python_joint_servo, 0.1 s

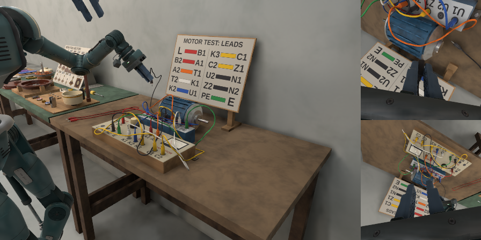R joints 124 58 -84 109 113 -87 -25, 426 -195 469, 35 34 -87, -93 19 -31, 20. L joints 42 44 -34 114 39 -87 83, 545 236 218, 63 -6 -77, -49 74 -46, 11. Torso joints 453. Base. Camera 556 -858 456, 11 92 -37, 99 -11 0
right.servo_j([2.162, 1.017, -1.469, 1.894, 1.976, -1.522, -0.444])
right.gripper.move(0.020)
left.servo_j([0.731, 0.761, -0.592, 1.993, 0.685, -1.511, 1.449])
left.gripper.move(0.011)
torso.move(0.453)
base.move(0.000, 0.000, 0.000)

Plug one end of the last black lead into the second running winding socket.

left.servo_j([0.766, 0.714, -0.751, 2.020, 0.549, -1.556, 1.347])
left.gripper.move(0.000)
